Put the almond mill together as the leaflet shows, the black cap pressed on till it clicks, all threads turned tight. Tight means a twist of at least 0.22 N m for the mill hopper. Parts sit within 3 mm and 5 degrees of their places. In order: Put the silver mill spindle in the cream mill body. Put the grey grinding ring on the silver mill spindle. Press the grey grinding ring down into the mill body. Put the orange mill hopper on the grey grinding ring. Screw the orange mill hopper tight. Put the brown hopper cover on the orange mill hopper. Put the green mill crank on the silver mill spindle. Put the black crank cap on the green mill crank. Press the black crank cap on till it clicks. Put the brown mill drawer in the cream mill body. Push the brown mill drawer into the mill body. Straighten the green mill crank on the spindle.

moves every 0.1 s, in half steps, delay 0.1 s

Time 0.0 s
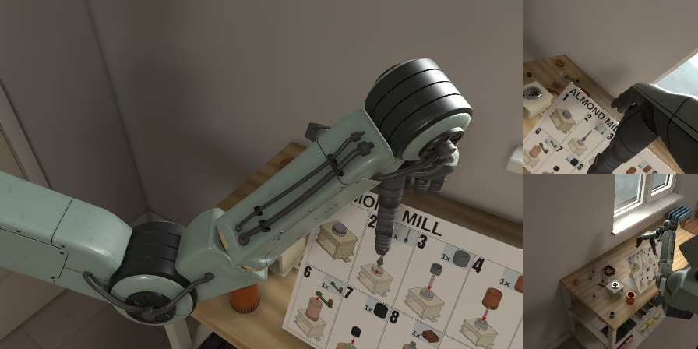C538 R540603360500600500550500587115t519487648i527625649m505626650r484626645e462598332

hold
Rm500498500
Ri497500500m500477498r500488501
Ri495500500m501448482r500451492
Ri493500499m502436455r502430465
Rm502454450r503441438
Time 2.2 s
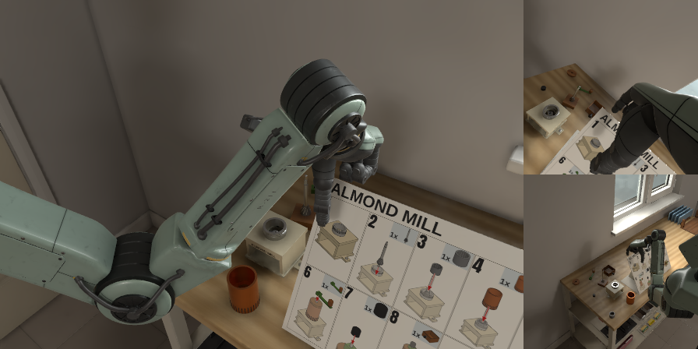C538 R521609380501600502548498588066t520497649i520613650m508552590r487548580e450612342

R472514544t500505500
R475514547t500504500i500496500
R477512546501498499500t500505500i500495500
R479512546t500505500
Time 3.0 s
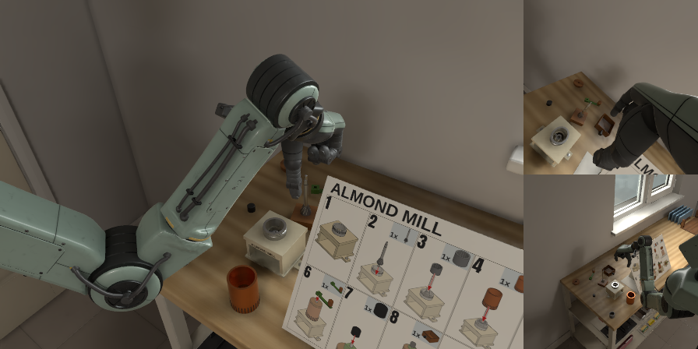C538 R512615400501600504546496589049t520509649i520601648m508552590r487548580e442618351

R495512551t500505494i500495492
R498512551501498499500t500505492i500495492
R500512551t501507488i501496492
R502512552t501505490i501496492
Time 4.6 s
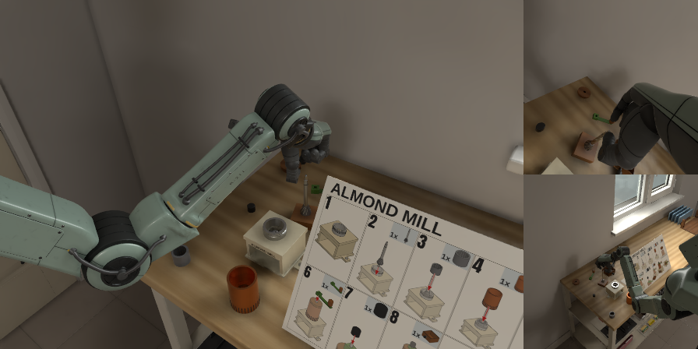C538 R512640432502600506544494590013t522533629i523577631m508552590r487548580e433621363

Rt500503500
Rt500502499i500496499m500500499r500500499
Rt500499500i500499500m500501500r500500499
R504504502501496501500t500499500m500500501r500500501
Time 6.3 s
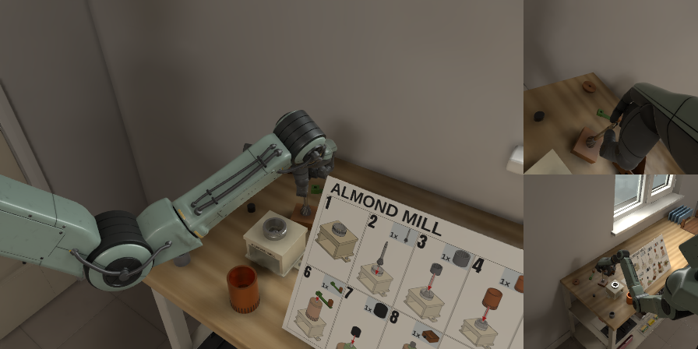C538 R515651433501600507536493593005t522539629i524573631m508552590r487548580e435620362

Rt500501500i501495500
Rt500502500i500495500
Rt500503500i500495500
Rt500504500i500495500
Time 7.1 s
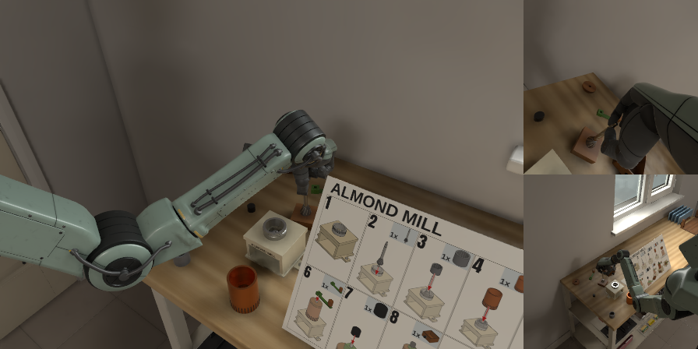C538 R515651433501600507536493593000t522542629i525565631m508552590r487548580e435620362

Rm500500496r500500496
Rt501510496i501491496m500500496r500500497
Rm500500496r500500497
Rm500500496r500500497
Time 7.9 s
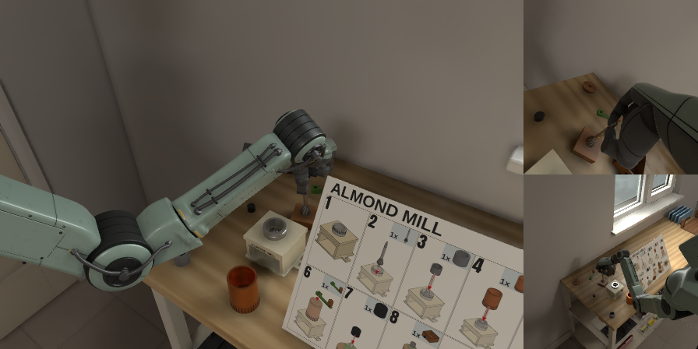C538 R515650433501600507536493593000t523543629i526564631m508552579r487549571e435620362

R485424478500512500500t501510496i501491495m500501498r500501497
R473422462501516501500
R461432446500518503500
R455444438499518501500m500502499r500502499
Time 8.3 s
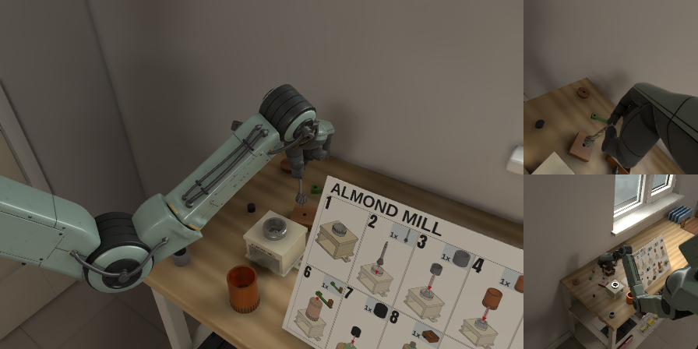C538 R512635428502600508543492590000t522544628i525564631m508553577r487550568e434621361

R456454437499516501500
R460470442499514501500
R464490449499514501500
R471510459498512504500
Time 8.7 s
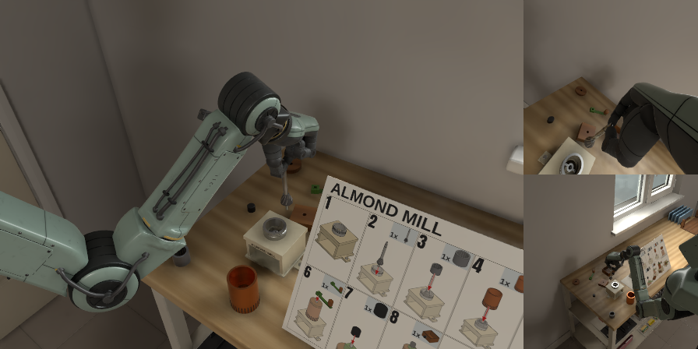C538 R503625415503600508554492584000t522544629i525564631m508554576r486552567e429626356

R479526471498510504500
R485536481499508501500
R492536488500506500500
R497530494499504501500
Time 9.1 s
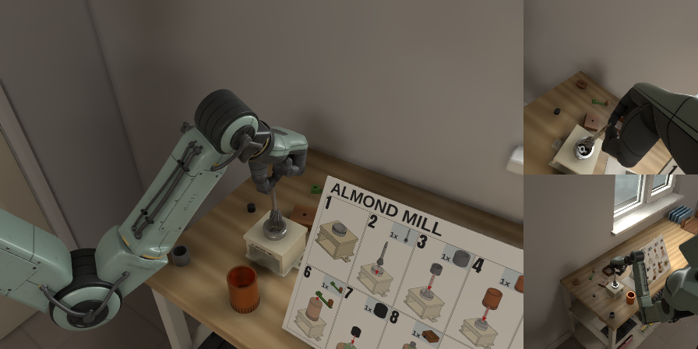C538 R498629408503600507561493579000t522544629i525564631m508554576r486552567e422631352

R499520499
R499510501
R499508501
R500508500500500500500
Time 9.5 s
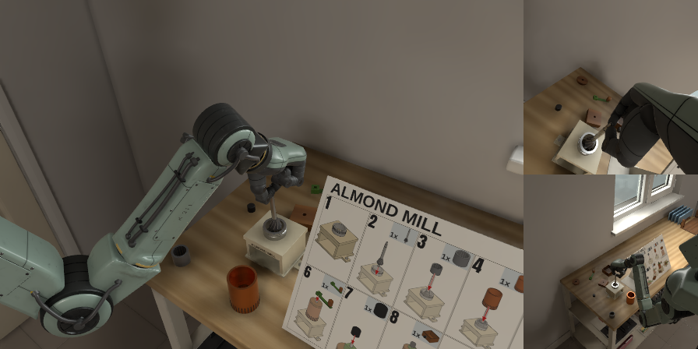C538 R497634407502600507562493578000t522544629i525564631m508554576r486552567e419632351

R500508500
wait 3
R500506500
R500504500
hold
R501504499500500503500
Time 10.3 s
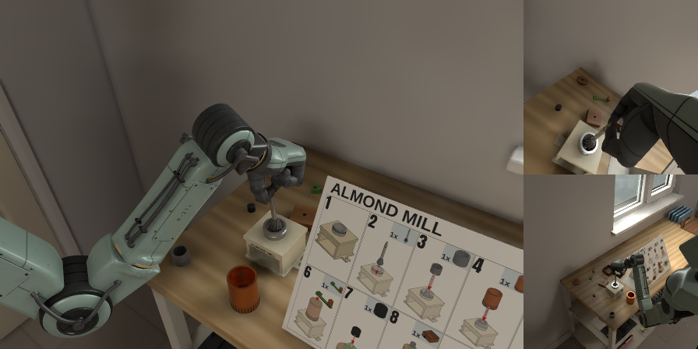C538 R497634407503600507562493578000t522544628i525564631m508554576r486552567e419632351

R503504500501500504500
R503504500501500504500
R503504497501500504500
R503504497501500504500
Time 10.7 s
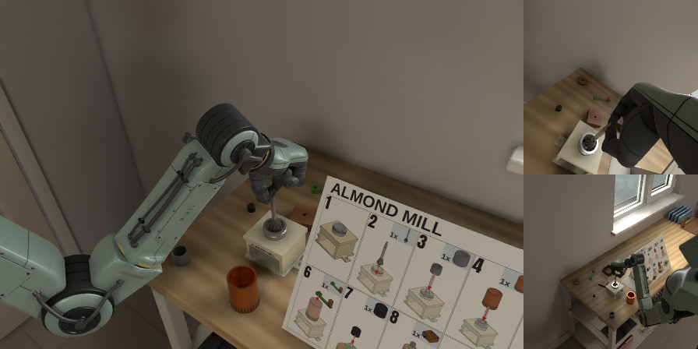C538 R498634407500600508562494578000t522544628i525564631m508554576r486552567e420632351

R501504499501500504500
hold
hold
R499502501
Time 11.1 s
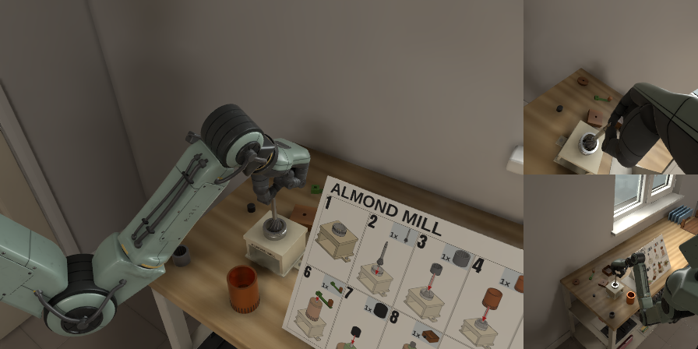C538 R498634407498600508562495578000t522544629i525564631m508554576r486552567e421631351

R499500501
R499500501
R497500500
hold
R499500501
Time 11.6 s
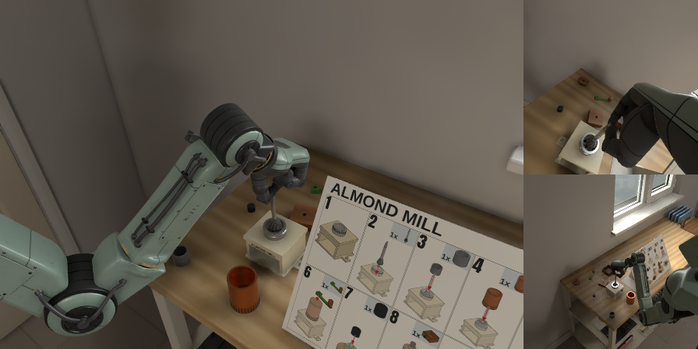C538 R498634407498600508563495578000t522544629i525564631m508554576r486552567e421631351

hold
Rt503509495
hold
R499498501
R497496500
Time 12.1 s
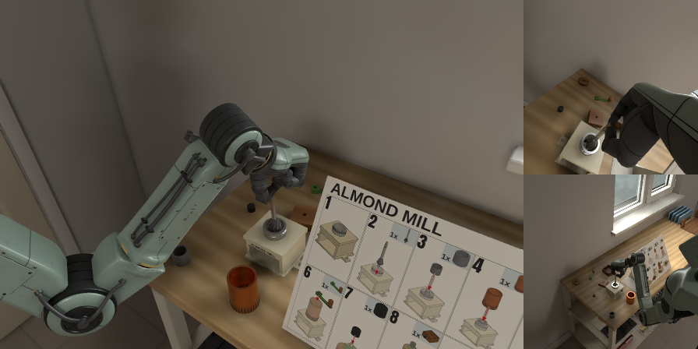C538 R497634407498600508563495578000t523544629i525564631m508554576r486552567e421631351

R497496500
hold
R499498501
hold
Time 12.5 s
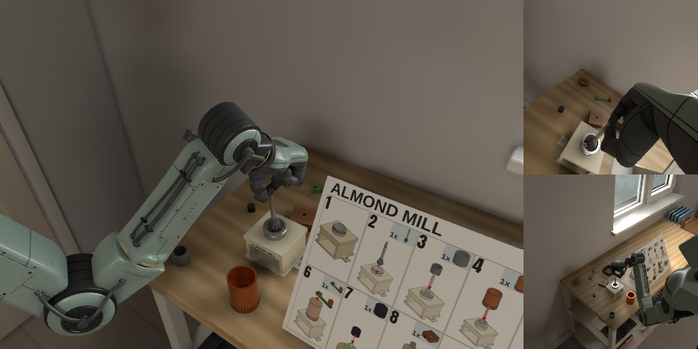C538 R497633407498600508563495578000t524544629i525564631m508554576r486552567e421631351

hold
R499500501
hold
R499500501
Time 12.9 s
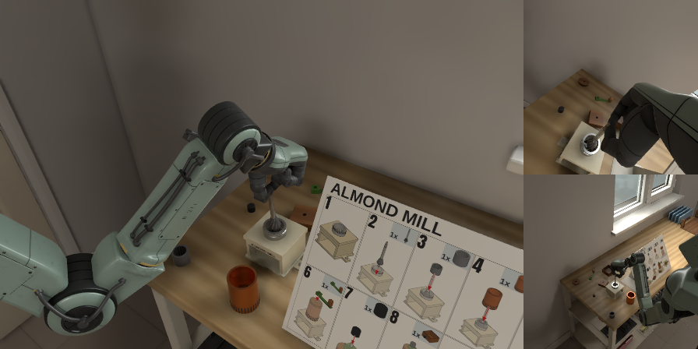C538 R497633407498600508563495578000t524544629i525564631m508554576r486552567e421631351

R499502501
hold
R500504500
R500506500
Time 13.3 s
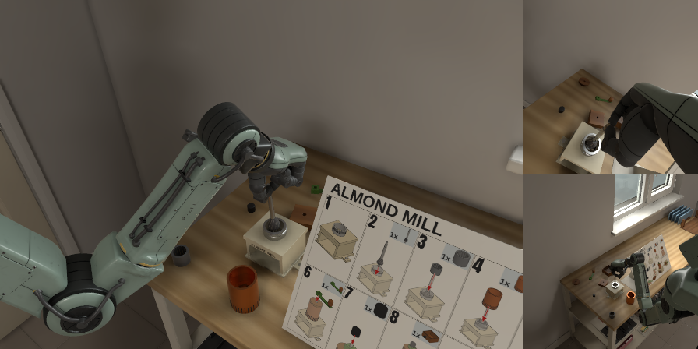C538 R497633408498600508563495578000t524544629i525564631m508554576r486552567e420631351

R499506499
hold
R500500500
hold
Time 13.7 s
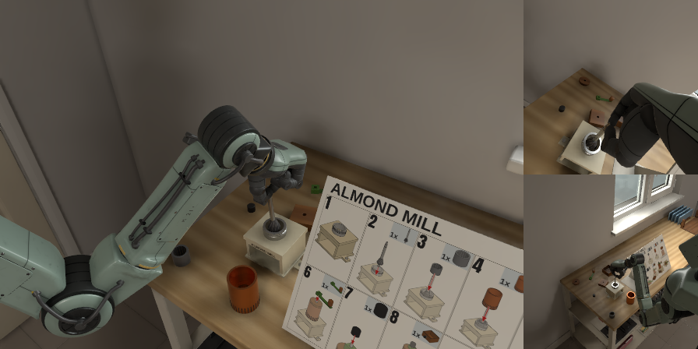C538 R497635408498600508563495578000t524544629i525564631m508554576r486552567e420632351

hold
R500510500
R500520500
R497516500
hold
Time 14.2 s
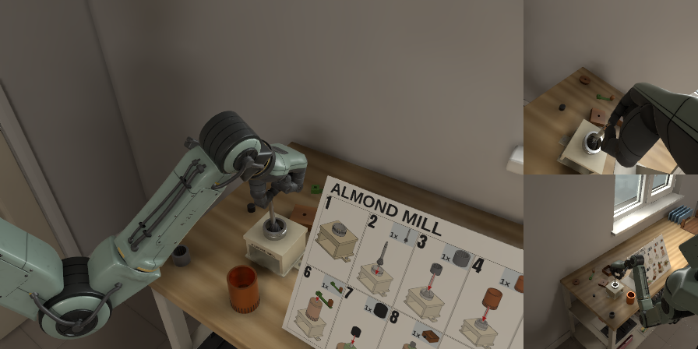C538 R497637408498600508562495578000t524544629i525564631m508554576r486552567e419632350

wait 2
Rt500508497i501494499m500499501
Rt501498508i498507511m500496513r500499501
Rt499478519i498531520m498504542r500498504
R500506500t496454520i501551518m497545568r500497508
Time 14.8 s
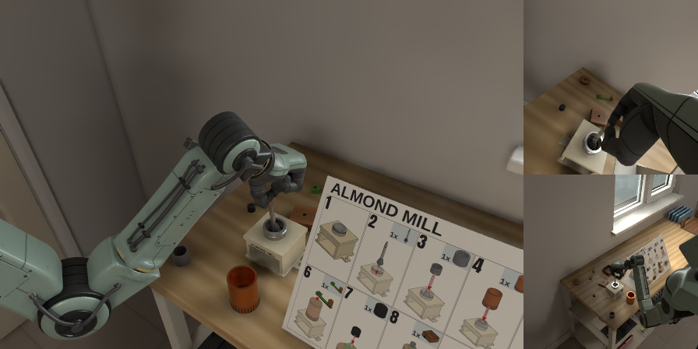C538 R496637407498600509562495578000t524544633i524568638m508551584r487552568e418632350

Rt496453511i506548506m502565558r500497508
Rt499465500i505527498m503559530r500498508
Rt499483497m500536504r500500505
Ri502504499m500517499r500500503
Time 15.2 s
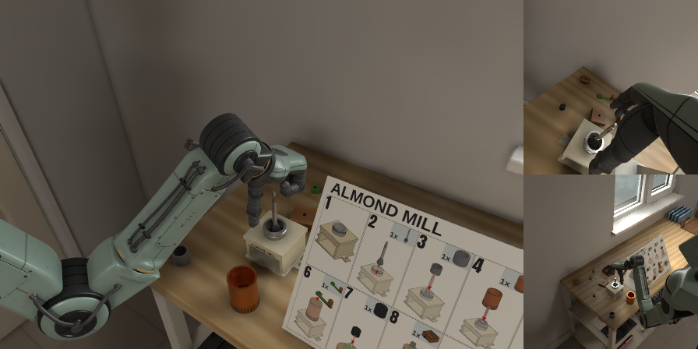C538 R497638408498600508562495578107t521492649i529623650m508612651r487548578e418633350

Rt499497499
R499498501t500501500i501500500m500501500
R490488501500496500500
R479482500500492500500t500504501m500498500
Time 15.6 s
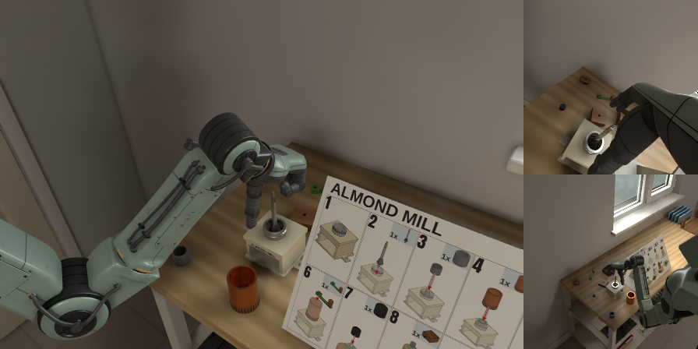C538 R496637408498600508562495578115t519488648i530624650m508624650r487548579e418633350

R466492498499490499500t500504501i500497500m500499500
R458506498497488500500t500507502i500498501m500498500
R455514501497488500500t500503500
R455516501499490501500t500504500i500497500m500495500
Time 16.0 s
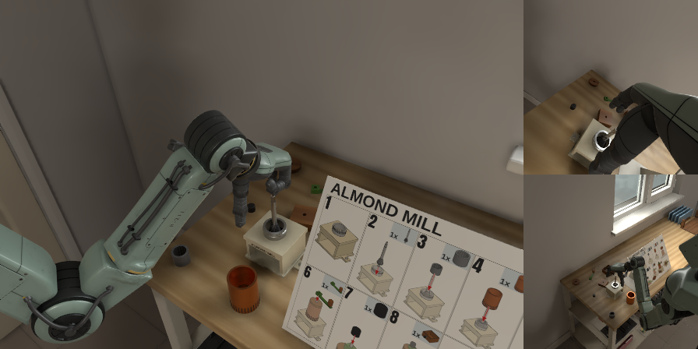C538 R488636407498600507556495583109t520494649i531621650m508622650r487548579e416634350

R453516499499490501500m500495500
R456514499497488500500t500504500i500496499m500495500
R456514499497488500500t500504500i500497500m500495500
R455516501497488500500t500504500i500496500m500495500
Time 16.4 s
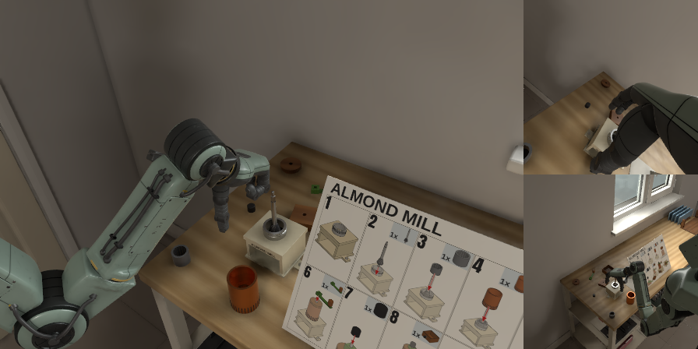C538 R479640407498600505548496587099t520498649i530616650m508617650r487548579e409637348

R455516501499490499500t500504500i500495500m500495500
R455516498500490500500t500504500i500495500m500495500
R455514498499488501500t500504500i500496500m500495500
R456514499497488500500t500504500i500496500m500495500
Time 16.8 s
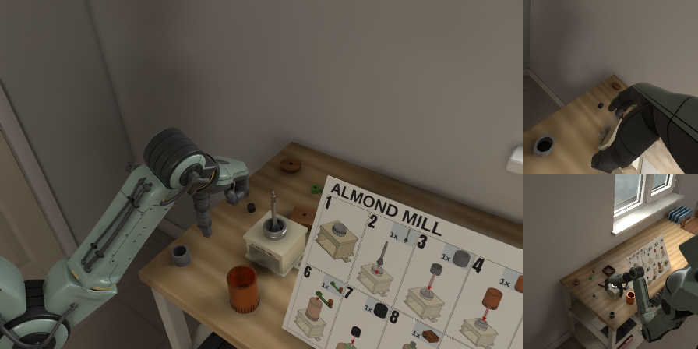C538 R468643407498600504541497591088t520503649i530611650m508610650r487548579e401639345

R456516499497488500500t500503500i500496500m500495500
R455514501499490499500t500503500i500495500m500495500
R455514501499490499500t500503500m500495500
R456514499499488501500t500505500i500495500m500495500
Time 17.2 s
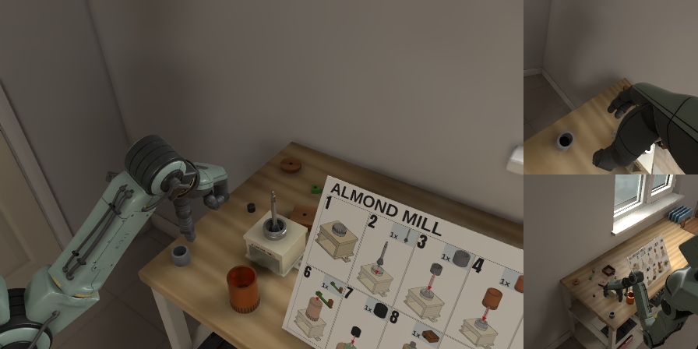C538 R458646407499600502533498594078t520507649i530605650m508604650r487548579e394641343

R456516499499488501500m500495500
R456518499499488499500t500504500i500495500m500495500
R459522499499490499500t500506500i500496500m500495500
R465528500497490500500i500495500m500495500
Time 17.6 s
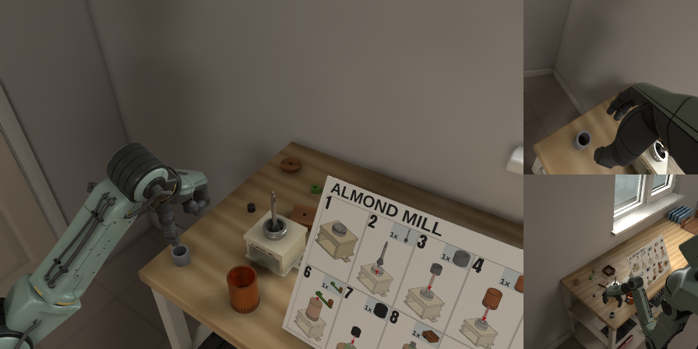C538 R449650407500600501525499597068t520512649i530600650m508598650r487548579e387642340

R476536500499490501500t500507500i500495500m500495500
R489536499500492500500t500503500i500495500m500496500
R496524498t500503500i500495500
Rt500499500i500499500m501500500
